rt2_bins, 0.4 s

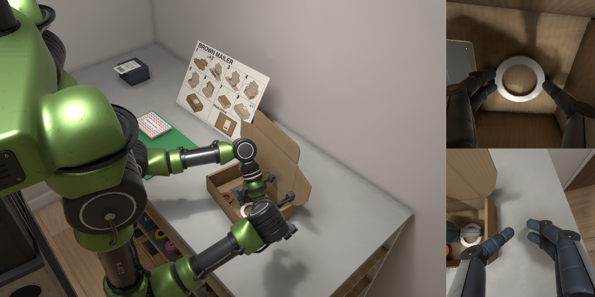R 521 -211 957, 57 -2 -82, -3 -100 0, 19, tips 0 -19 145, 12 18 146, -12 18 147. L 542 -38 820, -1 0 -100, -2 -100 0, 70, tips 0 43 145, 12 -45 147, -12 -44 147. Base. Camera 28 -652 1839, 40 62 -68, 84 -54 0

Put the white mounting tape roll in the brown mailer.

0 128 128 128 128 128 128 216 128 128 128 128 128 128 128 128 128 128 128 128 128 128 128 98 128 138 129 128 119 128 128 118 128 128 128 128
